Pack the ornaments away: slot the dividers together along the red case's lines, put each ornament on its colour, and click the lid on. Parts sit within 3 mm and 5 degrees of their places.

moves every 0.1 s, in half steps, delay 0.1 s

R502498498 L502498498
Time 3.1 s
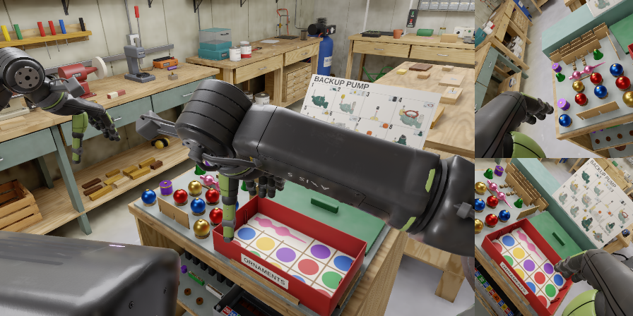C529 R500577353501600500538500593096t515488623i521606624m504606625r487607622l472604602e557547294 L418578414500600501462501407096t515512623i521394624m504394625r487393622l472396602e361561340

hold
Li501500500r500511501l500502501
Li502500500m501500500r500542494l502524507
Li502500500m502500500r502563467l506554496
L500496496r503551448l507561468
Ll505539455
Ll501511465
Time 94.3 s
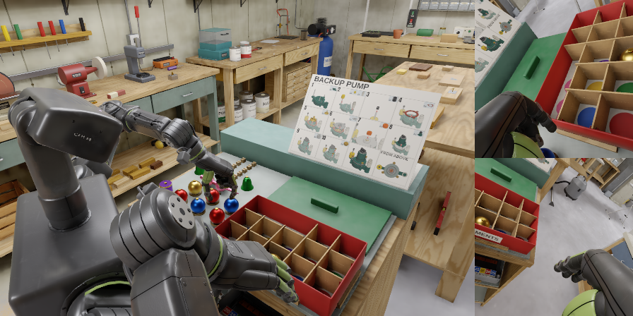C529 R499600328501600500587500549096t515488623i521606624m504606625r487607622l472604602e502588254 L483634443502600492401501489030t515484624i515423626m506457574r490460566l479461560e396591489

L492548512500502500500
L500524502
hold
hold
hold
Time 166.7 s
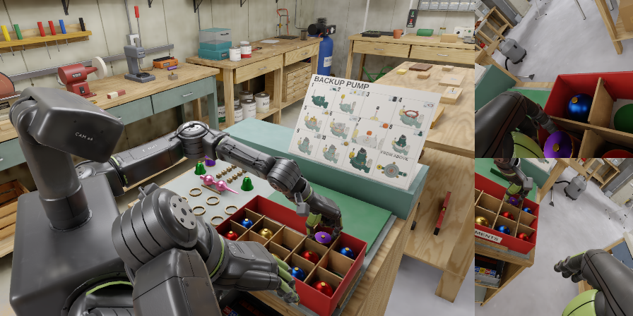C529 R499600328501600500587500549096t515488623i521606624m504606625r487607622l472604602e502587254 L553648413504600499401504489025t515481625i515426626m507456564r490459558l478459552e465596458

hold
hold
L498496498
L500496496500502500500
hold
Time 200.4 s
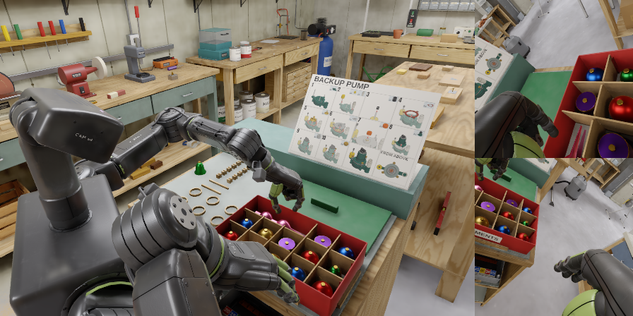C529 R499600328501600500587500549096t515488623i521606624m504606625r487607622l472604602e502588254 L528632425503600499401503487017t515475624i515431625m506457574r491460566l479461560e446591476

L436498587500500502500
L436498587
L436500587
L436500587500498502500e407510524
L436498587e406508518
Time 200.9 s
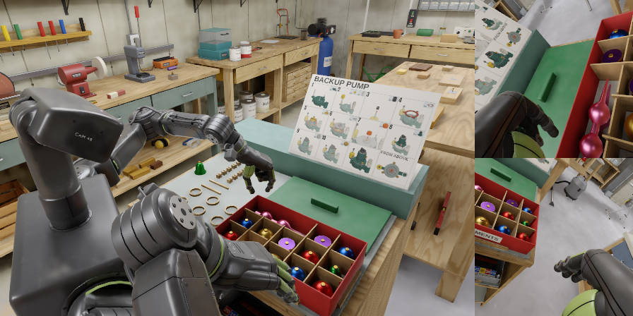C529 R499600328501600500587500549096t515488623i521606624m504606625r487607622l472604602e502588254 L511632449503600499401503487017t515475624i515431625m506457574r491460566l479461560e422595487

L436496585e408512512
L438498585500500502500e414514506
L438500585
L438498587
L438498587
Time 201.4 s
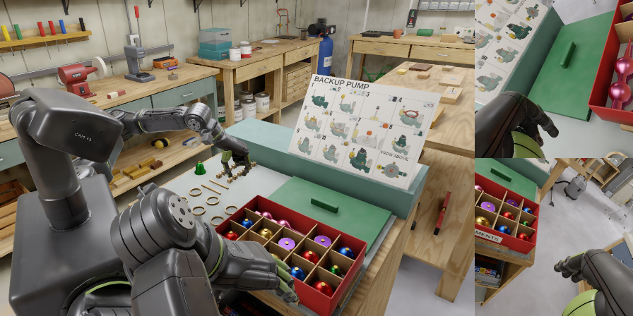C529 R499600328501600500587500549096t515488623i521606624m504606625r487607622l472604602e502588254 L494632472502600500401502486017t515475624i515431625m506457574r491460566l479461560e397598490

L438498587500498500500
L438498585
L440498585500498502500
L440498585
L440500585
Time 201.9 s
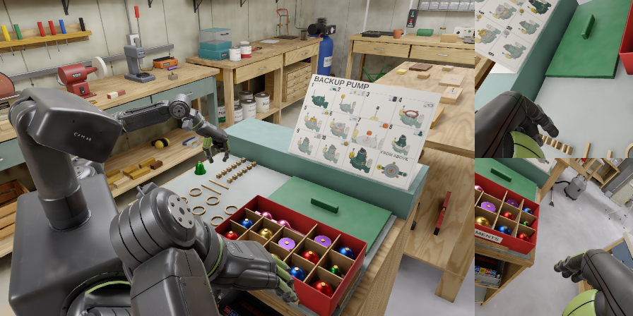C529 R499600328501600500587500549096t515488623i521606624m504606625r487607622l472604602e502588254 L477632496501600500401501484017t515475624i515431625m506457574r491460566l479461560e380602487

L440502587
L440510585
L442522583
L455538565500498500500
L475556535
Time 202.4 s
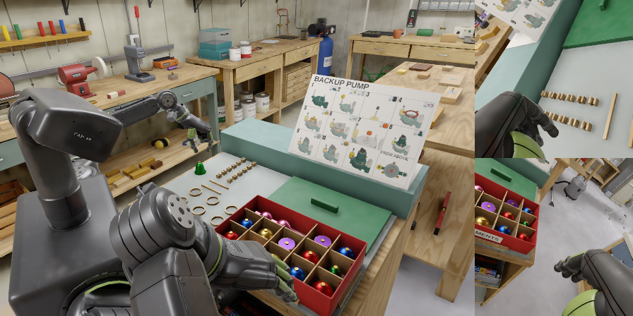C529 R499600328501600500587500549096t515488623i521606624m504606625r487607622l472604602e502588254 L460634519501600500401501484017t515475624i515431625m506457574r491460566l479461560e372604485

L492552512
L500524500
hold
L502498498
hold
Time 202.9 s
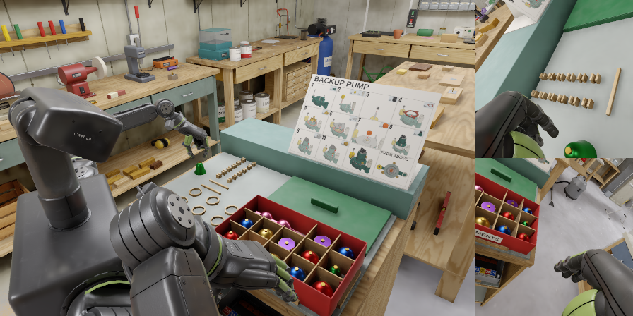C529 R499600329501600500587500549096t515488623i521606624m504606625r487607622l472604602e502588254 L457644524500600500401500483017t515475624i515431625m506457574r491460566l479461560e370605484

hold
hold
L504500496
hold
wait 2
L500520498t500504500i500496500
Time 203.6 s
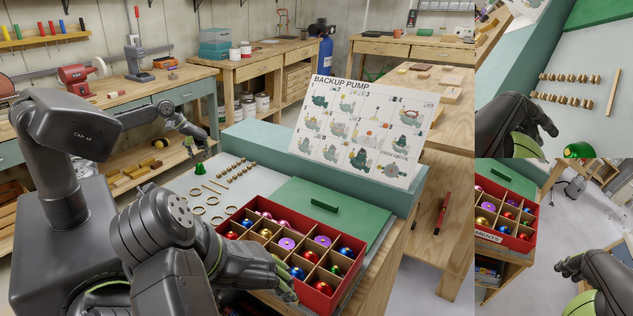C529 R499600328501600500587500549096t515488623i521606624m504606625r487607622l472604602e502588254 L457644524500600500401500483017t515475624i515431625m506457574r491460566l479461560e370605484

L500542498
L500544500
L500534500
L500518498
hold
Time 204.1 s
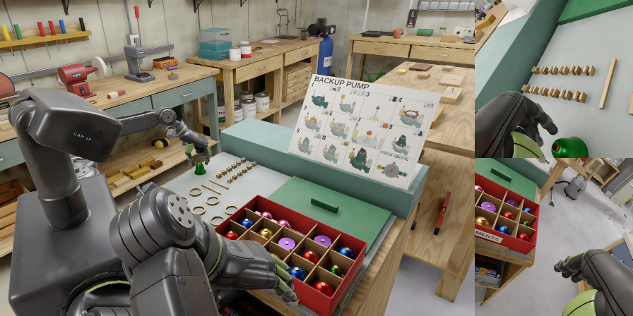C529 R499600329501600499587500549096t515488623i521606624m504606625r487607622l472604602e502588254 L457653524500600500401500483023t515479624i515427625m506456574r491460566l479461560e369606483

hold
L502498500
Lt500495500i500505500
hold
Lt500495500
Lt500496500i500505500
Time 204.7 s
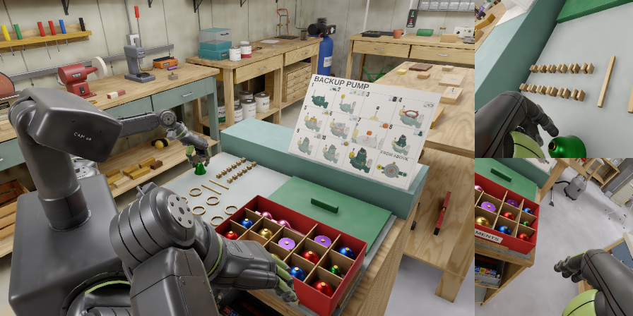C529 R499600329501600500587500549096t515488623i521606624m504606625r487607622l472604602e502588254 L457654524500600500401500483017t515475624i515431625m506456574r491460566l479461560e369606483

Lt500497500i500505500
Lt500497500i500505500
Li500503499
Lt501493498i501506498m500500497r499500498l500500498
L500494498r499500497l500500497
L500470498t500492498i500508498m500500497
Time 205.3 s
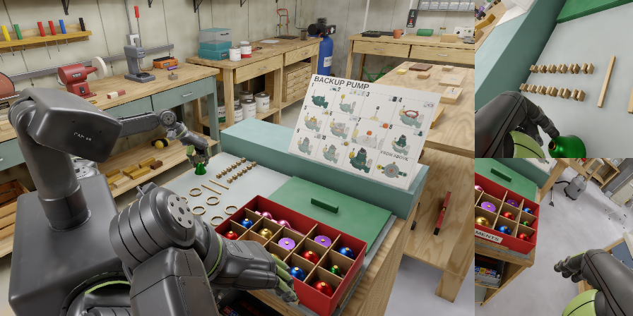C529 R499600328501600500587500549096t515488623i521606624m504606625r487607622l472604602e502588254 L457653524500600500401500483013t515473624i516434625m506456573r490460565l479461559e369606483

L502440498m500500497r500500497l501500497
L504416494m500500497r500500497
L508406484i501507499m500500497l501499498
L519422454m500500497r500499497l500499498
L530446425
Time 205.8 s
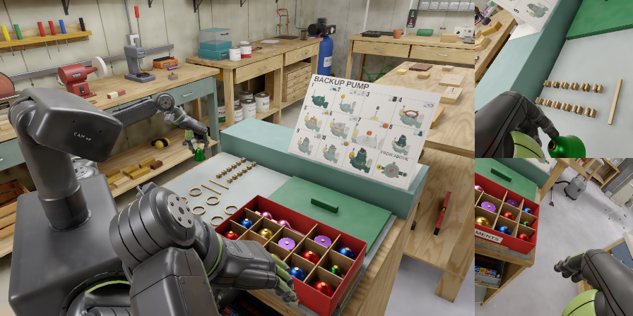C529 R499600329501600499587500549096t515488623i521606624m504606625r487607622l472604602e502588254 L458635521501600500401501483013t515472624i515434625m506456568r490460560l479461555e370605484

L536470407500500502500m500500497l500499498
L540486403
L540494401m500499498r500499499l500499499e514492504
Re498500498 L540498401e518488506
L540498401
